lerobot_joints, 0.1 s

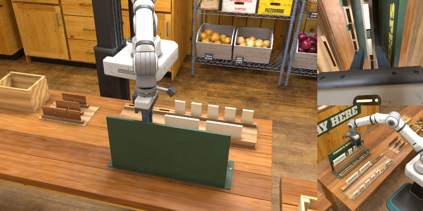R joints 66 47 68 -1 65 -72, 335 -609 194, -1 0 -100, 11 -99 0, 26. Torso joints 546. Base. Camera 735 -1455 885, -32 77 -55, 93 38 -2
{"j1.pos": 65.6, "j2.pos": 47.0, "j3.pos": 68.3, "j4.pos": -0.5, "j5.pos": 64.8, "j6.pos": -71.6, "grip.pos": 24, "t1.pos": 546.5, "forward.pos": 0.0, "left.pos": 0.0, "turn_left.pos": 0.0}

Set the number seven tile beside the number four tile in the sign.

{"j1.pos": 65.6, "j2.pos": 43.7, "j3.pos": 68.6, "j4.pos": -0.5, "j5.pos": 67.9, "j6.pos": -71.7, "grip.pos": 24, "t1.pos": 546.4, "forward.pos": 0.0, "left.pos": 0.0, "turn_left.pos": 0.0}
